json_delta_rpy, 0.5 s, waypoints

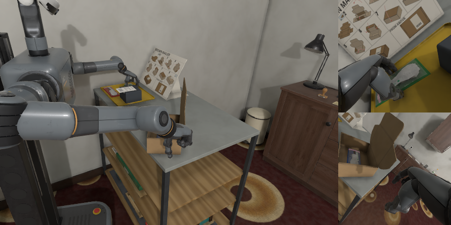R 509 -272 966, 12 8 -99, 85 50 15, 39, tips 17 8 124, 27 84 125, 6 44 75, -13 40 67. L 427 690 840, 0 1 -100, -95 -32 0, 57, tips 16 -10 124, 27 -83 125, 6 -84 125, -13 -40 61. Base. Camera 307 -894 1447, 23 86 -46, 97 -23 5

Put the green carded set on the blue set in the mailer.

{"right": {"position": {"x": 0.3, "y": 0.5, "z": 0.0}, "thumb": {"thumb_x": 0.1, "thumb_y": -0.2, "thumb_z": 0.0}, "index": {"index_x": -0.2, "index_y": -0.1, "index_z": 0.0}, "middle": {"middle_x": 0.0, "middle_y": 0.0, "middle_z": 0.4}, "ring": {"ring_x": -0.1, "ring_y": -0.3, "ring_z": 0.0}}, "left": {"position": {"x": 0.3, "y": 0.3, "z": 77.1}, "rotation": {"roll": -0.1, "pitch": 0.1, "yaw": 0.1}, "grip": 0.44, "thumb": {"thumb_x": 0.8, "thumb_y": -9.6, "thumb_z": -0.3}, "index": {"index_x": 0.1, "index_y": 4.4, "index_z": -0.1}, "middle": {"middle_x": 0.0, "middle_y": 4.3, "middle_z": -0.4}, "ring": {"ring_x": 0.0, "ring_y": -1.0, "ring_z": -3.0}}}
